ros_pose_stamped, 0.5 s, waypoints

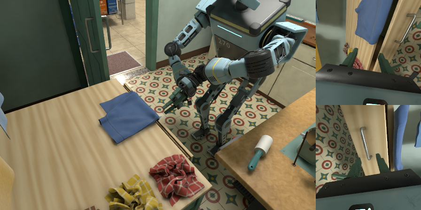R 550 -25 94, 94 1 -34, 34 0 94, 44. L 587 83 272, 85 -1 -53, -53 0 -85, 60. Base. Camera 1137 684 974, -44 -59 -68, -82 56 4
right_pose: {position: {x: 0.5500, y: -0.0253, z: 0.0943}, orientation: {x: 0.578, y: 0.581, z: 0.407, w: 0.403}}
right_gripper: {position: 0.0440}
left_pose: {position: {x: 0.5872, y: 0.0827, z: 0.2715}, orientation: {x: -0.616, y: 0.620, z: -0.345, w: 0.342}}
left_gripper: {position: 0.0604}
base: {forward: 0.0000, left: 0.0000, turn_left: 0.000}

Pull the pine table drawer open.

right_pose: {position: {x: 0.5771, y: -0.0004, z: 0.0721}, orientation: {x: 0.548, y: 0.551, z: 0.447, w: 0.443}}
left_pose: {position: {x: 0.5949, y: 0.0835, z: 0.2693}, orientation: {x: -0.604, y: 0.606, z: -0.369, w: 0.364}}
